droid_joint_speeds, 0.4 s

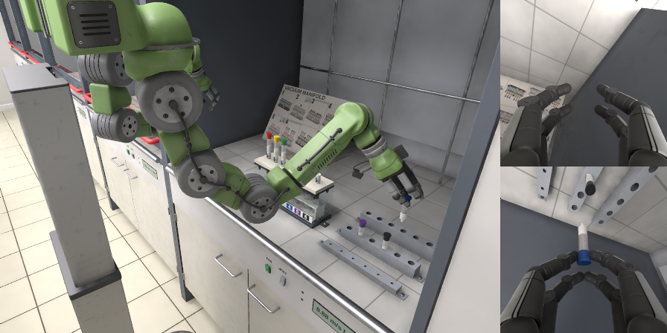R joints 15 15 24 90 115 116 83, 600 -447 227, 38 -55 -74, 83 55 1, 12, tips 18 -14 146, 18 15 147, -18 7 145, -18 -7 144. L joints 30 -4 65 76 122 146 32, 510 443 270, 36 21 -91, -50 86 0, 36, tips 19 26 147, 18 -26 147, -18 -26 147, -18 26 147. Torso joints 835. Base. Camera -160 -802 695, 52 72 -46, 81 -59 -1

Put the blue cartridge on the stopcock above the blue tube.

[-0.52, -0.17, 0.27, 0.10, -0.66, 0.58, -0.11, 1.00, 0.000, 0.000, 0.000, 0.000, 0.000, 0.000, 0.000, 0.000, 0.000, 0.000, 0.000, 0.000, 0.00, 0.00, 0.00, 0.00, 0.00, 0.00, 0.00, 0.71, 0.000, 0.000, 0.000, 0.000, 0.000, 0.000, 0.000, 0.000, 0.000, 0.000, 0.000, 0.000, 0.000, 0.000, 0.000, 0.000]
